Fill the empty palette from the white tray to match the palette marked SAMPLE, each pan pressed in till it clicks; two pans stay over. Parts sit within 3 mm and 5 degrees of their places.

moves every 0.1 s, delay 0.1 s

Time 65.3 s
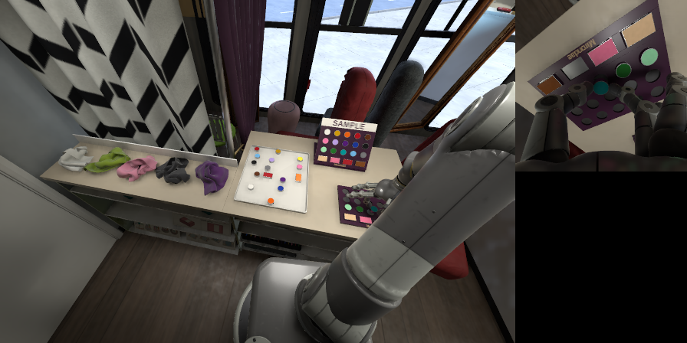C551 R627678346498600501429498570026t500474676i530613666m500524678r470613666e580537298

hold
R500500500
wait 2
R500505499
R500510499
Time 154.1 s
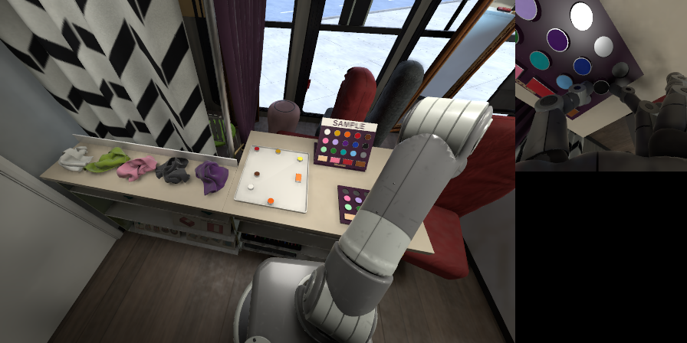C551 R654682352502600501580498559027t500474675i530614666m500524678r470613666e582552319

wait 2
Rt500501500m500498499
Rt500499500m500499500
Rt500498500m500502500
Rt500497500m500503500
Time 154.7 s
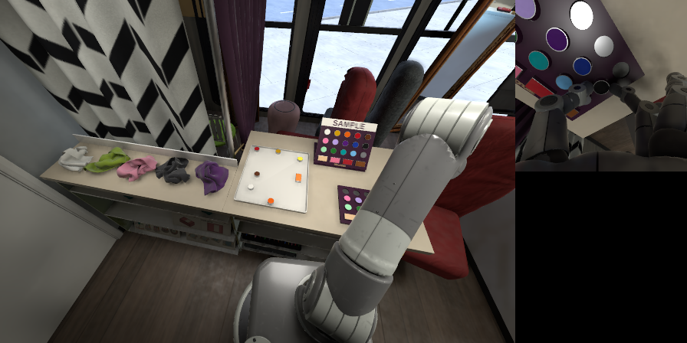C551 R654682352502600501580498559028t500474675i530614666m500525678r470613666e582552319

Rt500495500m500504500
hold
Rt500496500
Rt500496500m500501500
R500496500
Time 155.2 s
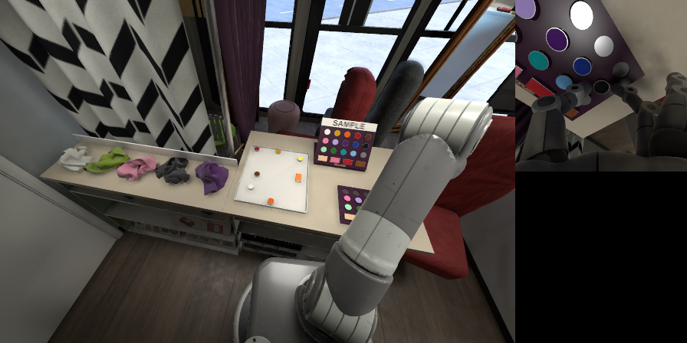C551 R654682352502600501580498559036t500470675i530614666m500529678r470613666e582552319

R500489500
R507487505501500499500t500500501i500504497m500501500r500505497
R520493515503500497500i500508494r500508494
R523502516i500509493r500508494
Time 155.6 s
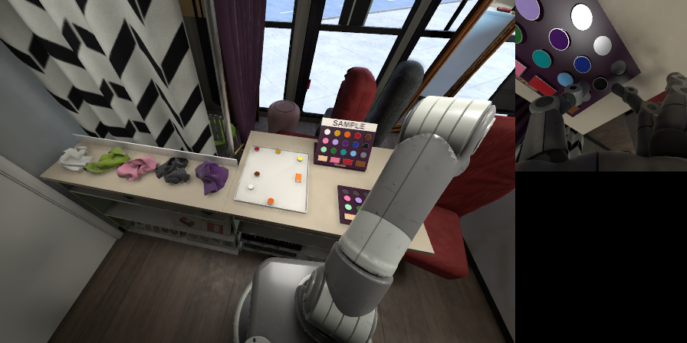C551 R656678354503600502580496559039t500467676i530615665m500529678r470617664e583552318

R512507508501500499500i500507494r500505496
R502508502
R499509500r500504496
R500510501i500503497
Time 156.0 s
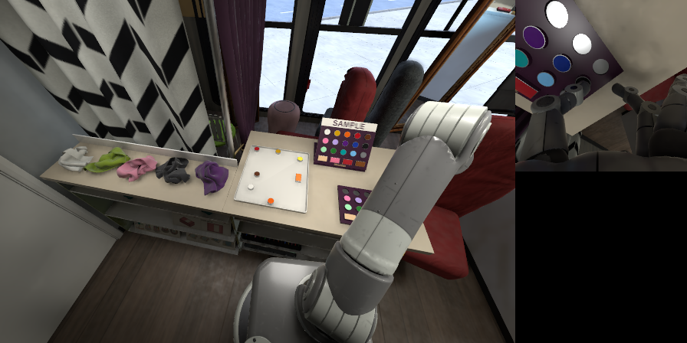C551 R661680357504600503580495559038t500468676i530622659m500530678r470622660e585554320

R500509501t500499500
Rr500503497
Rt500499501r500503497
Rr500503497
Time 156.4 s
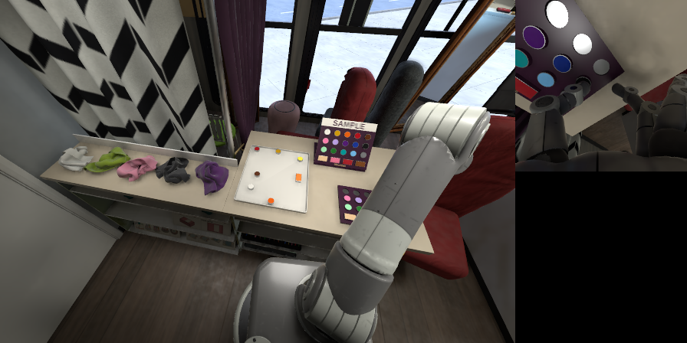C551 R661680357504600503580495559038t500468675i530622659m500530678r470620661e586555320

R499503501r500503497
R498494501501501499500r500503497
R488487502501502499500r500503497
R472485503500503499500r500503497
R457489506500503499500r500503497
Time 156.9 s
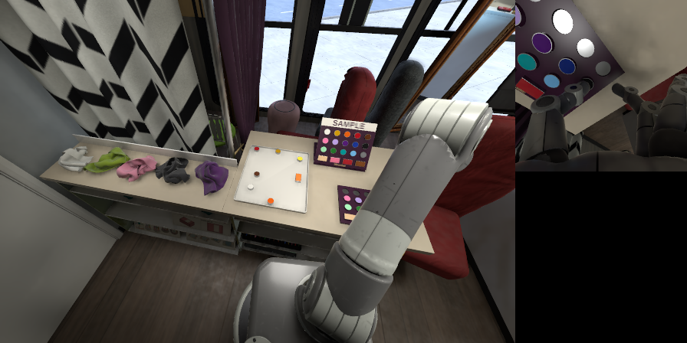C551 R657677358504600503582495558039t500467676i530622659m500530678r470618663e583552319

R449495508500503500500r500503497
R446499507
R445500507499503501500i500504496
R445500507499503501500
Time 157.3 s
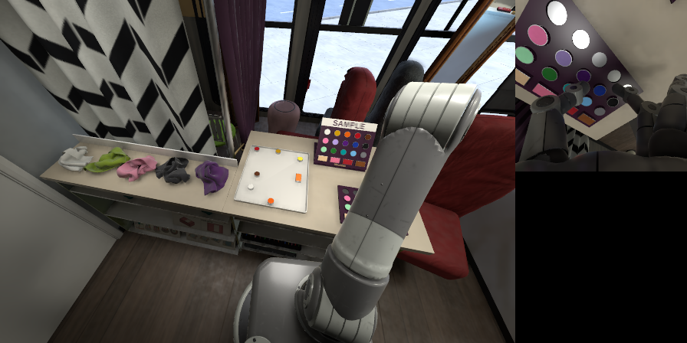C551 R634675361505600503584494554039t500467676i530622659m500530678r470616665e569544317

R445500507499503501500r500506495
R445500507500503501500
R445500507500503501500e468491495
R445500507499503501500r500505496e469493496
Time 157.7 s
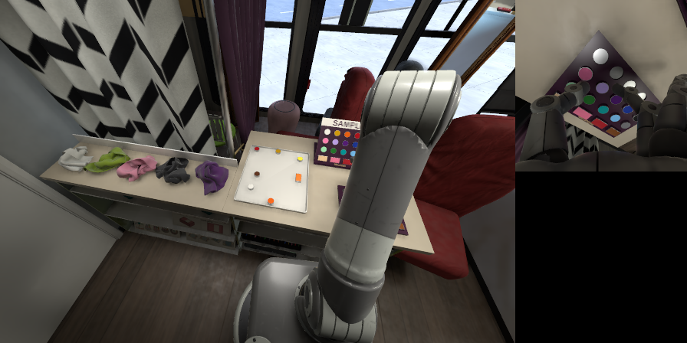C551 R610675364504600503587495550039t500467676i530622659m500530678r470618663e556539314

R445500508499503501500r500505496
R446500508r500505496
R446500507500502500500r500504496
R445500507499503501500
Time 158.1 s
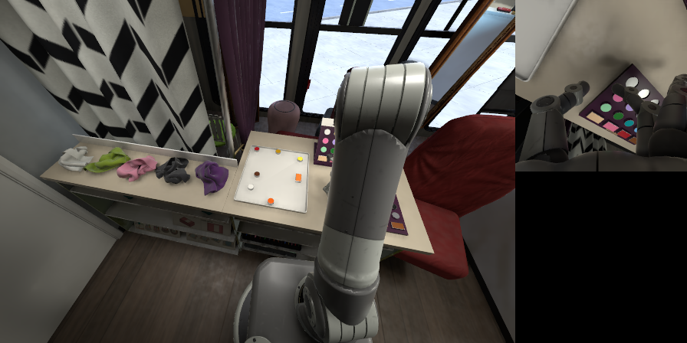C551 R586675367504600502588495546039t500467676i530622659m500530678r470622659e542536311

R445500507499503501500
R445501507500503501500
R445500507500503501500
R445500507500503501500
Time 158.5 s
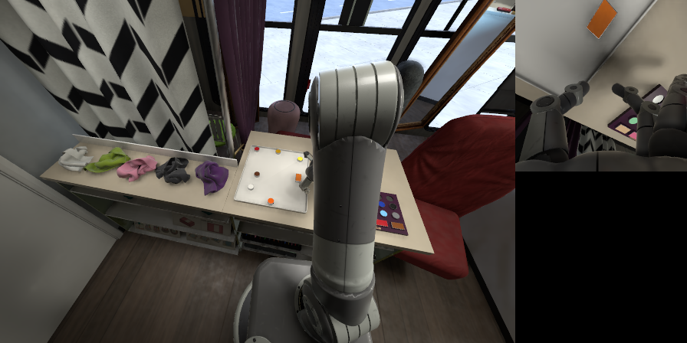C551 R561675370504600502591496542039t500467676i530622659m500530678r470624657e531534307

R446500508500503501500
R446500508500503501500
R445500507500502501500
R445500507499502501500
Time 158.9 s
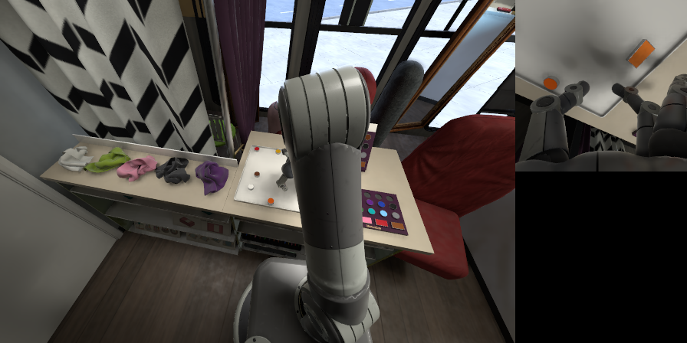C551 R534675374503600501593497537039t500467676i530622659m500530678r470624657e519535305

R445500507500503501500
R446501507500503501500
R446500507500503501500
R449500507500503501500e474510498
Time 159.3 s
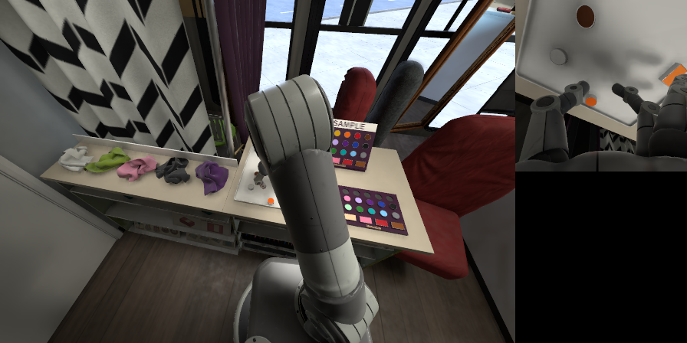C551 R512675377503600501594497533039t500467676i530622659m500530678r470624657e511538304

R454501506500502501500e476511498
R464504505500502501500e483510501
R476508504500503501500e489509503
R487509502e493506504
